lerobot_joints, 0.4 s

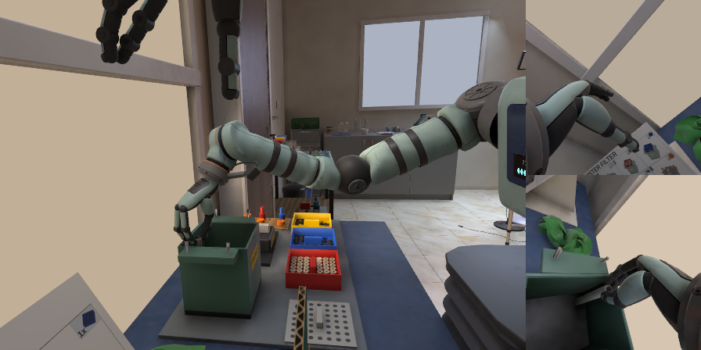R joints 66 12 -12 61 67 -94 11, 650 -54 164, 0 0 -100, 72 70 0, 9, tips 13 26 104, 20 48 105, 6 48 105. L joints 130 85 -98 114 -127 71 -135, 538 241 444, 34 0 -94, -94 0 -34, 81, tips 13 10 103, 18 -89 104, 3 -90 105. Torso joints 256. Base. Camera 426 501 413, 15 -96 -22, -99 -15 -4
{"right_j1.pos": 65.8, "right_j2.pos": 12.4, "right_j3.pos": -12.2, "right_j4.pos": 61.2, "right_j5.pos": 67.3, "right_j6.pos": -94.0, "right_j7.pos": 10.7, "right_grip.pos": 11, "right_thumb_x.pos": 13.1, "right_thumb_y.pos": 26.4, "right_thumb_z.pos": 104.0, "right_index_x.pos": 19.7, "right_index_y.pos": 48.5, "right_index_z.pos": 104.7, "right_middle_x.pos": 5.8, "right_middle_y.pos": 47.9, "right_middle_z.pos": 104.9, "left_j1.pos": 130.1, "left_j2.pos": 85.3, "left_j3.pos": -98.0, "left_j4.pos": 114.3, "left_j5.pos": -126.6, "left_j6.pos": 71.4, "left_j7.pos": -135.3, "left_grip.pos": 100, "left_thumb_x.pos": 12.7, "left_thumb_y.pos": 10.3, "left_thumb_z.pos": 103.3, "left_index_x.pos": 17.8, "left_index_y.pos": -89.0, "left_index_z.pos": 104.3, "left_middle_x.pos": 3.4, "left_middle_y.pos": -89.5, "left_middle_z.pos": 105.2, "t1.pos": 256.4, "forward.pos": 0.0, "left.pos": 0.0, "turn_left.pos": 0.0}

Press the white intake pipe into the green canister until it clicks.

{"right_j1.pos": 66.0, "right_j2.pos": 12.5, "right_j3.pos": -12.2, "right_j4.pos": 61.6, "right_j5.pos": 67.5, "right_j6.pos": -94.5, "right_j7.pos": 11.2, "right_grip.pos": 0, "right_thumb_x.pos": 13.2, "right_thumb_y.pos": 33.7, "right_thumb_z.pos": 101.8, "right_index_x.pos": 18.9, "right_index_y.pos": 44.4, "right_index_z.pos": 103.2, "right_middle_x.pos": 5.0, "right_middle_y.pos": 42.7, "right_middle_z.pos": 102.7, "left_j1.pos": 130.1, "left_j2.pos": 85.3, "left_j3.pos": -98.0, "left_j4.pos": 114.3, "left_j5.pos": -126.6, "left_j6.pos": 71.5, "left_j7.pos": -135.3, "left_grip.pos": 100, "left_thumb_x.pos": 12.7, "left_thumb_y.pos": 10.3, "left_thumb_z.pos": 103.3, "left_index_x.pos": 17.8, "left_index_y.pos": -89.0, "left_index_z.pos": 104.3, "left_middle_x.pos": 3.4, "left_middle_y.pos": -89.5, "left_middle_z.pos": 105.2, "t1.pos": 256.4, "forward.pos": 0.2, "left.pos": 0.0, "turn_left.pos": 0.0}
